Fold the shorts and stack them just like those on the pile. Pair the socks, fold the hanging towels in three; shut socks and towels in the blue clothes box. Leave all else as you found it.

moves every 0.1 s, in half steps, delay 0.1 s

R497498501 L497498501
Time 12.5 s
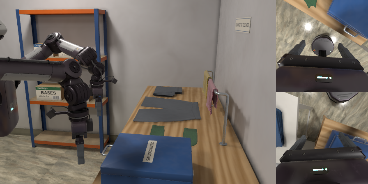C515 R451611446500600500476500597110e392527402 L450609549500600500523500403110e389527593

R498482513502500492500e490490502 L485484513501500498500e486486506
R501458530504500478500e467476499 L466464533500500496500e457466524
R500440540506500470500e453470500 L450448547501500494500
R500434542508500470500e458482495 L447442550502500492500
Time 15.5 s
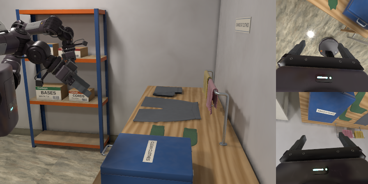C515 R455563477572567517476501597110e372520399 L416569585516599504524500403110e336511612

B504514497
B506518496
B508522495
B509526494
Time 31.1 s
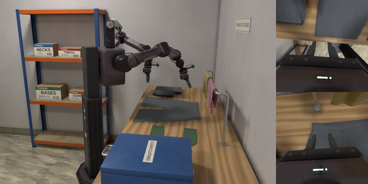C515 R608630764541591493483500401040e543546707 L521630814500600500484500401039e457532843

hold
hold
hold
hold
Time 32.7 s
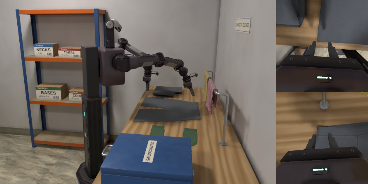C515 R618651773541591492482499402040e536570728 L521652820500600500483500402039e461548848

R499510502e478542518 L498530499
R497500492501500498500 L499518497
hold
hold
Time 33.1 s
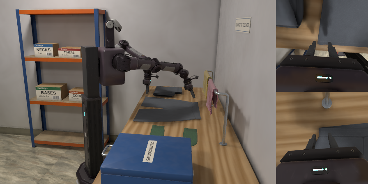C515 R619655775541591493483500402040e530580734 L521658820500600500483500402039e462551848

hold
R495496493
hold
L497496496
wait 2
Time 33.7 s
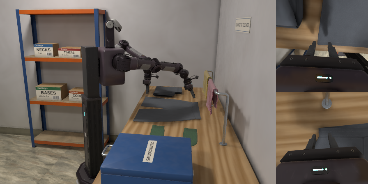C515 R620655775542591493483500402040e530580734 L521658820500600500483500402039e462551848

L499498497
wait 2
R493496492 L497498496
R492496489 L498498495 B501501500
R493498488 L498498495
R491498487 L497498492 B502502501
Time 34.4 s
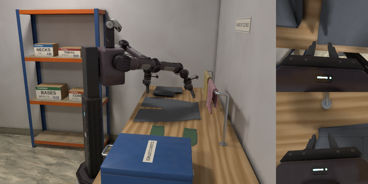C515 R620655774542591493483500402040e530580734 L521658820501600500483500402039e462551849

R491498487 L495500491 B502502501
R491496487 L497498492 B503502501
R491498487e496506503 L496498494
R493496488e504496495 L498498495 B502501501
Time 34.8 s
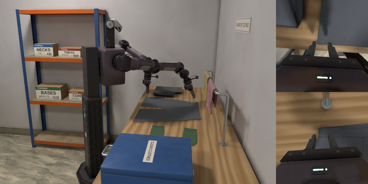C515 R620655774541591493483500401040e528582737 L521658820500600500483500401039e463551850

Re508492493 L498498495
R493496492
hold
hold
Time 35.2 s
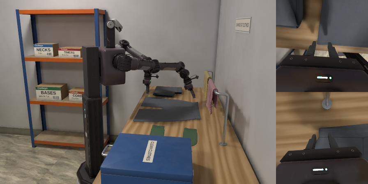C515 R620655775542591493483500401040e528582738 L521658820500600500483500401039e463551850

hold
R495498493500500500500 B501501500
B507505502
B517511505
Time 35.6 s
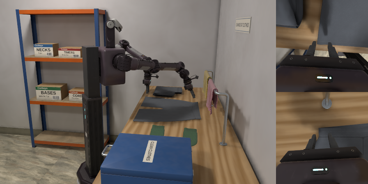C515 R620655774542591493483500401040e529582738 L521658820500600500483500401039e463551850

B524515507
R496502505 B524515507
B517511504
hold
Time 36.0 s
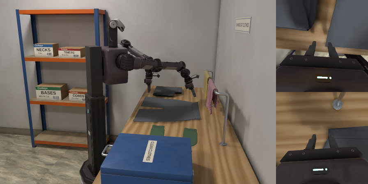C515 R624656787541591493485500401040e534582748 L525658831500600500485500401039e467551859

hold
hold
hold
hold
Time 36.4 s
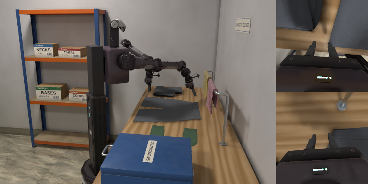C515 R625655789542591494485500401040e535582751 L525657832501600500485500401039e467551861

hold
hold
hold
hold
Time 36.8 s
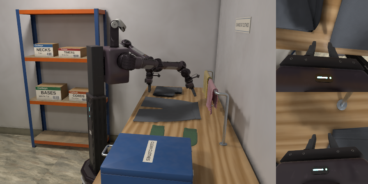C515 R625655789541591493485500401040e535582750 L525658833500600500485500401039e467551861

hold
hold
Re514490489
Re519484483
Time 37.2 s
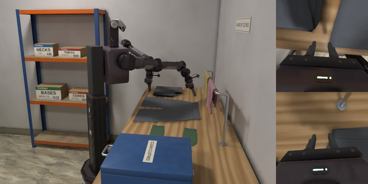C515 R625655789541591494485500401040e535582750 L525658832501600500485500401039e467551861

R493502488500500500500e524484474 L498498495
R489512472499502502500e544480446 L494500488
R490502471500502500500e555478429 L492502480500502500500
R492494471e543486434 L493504479
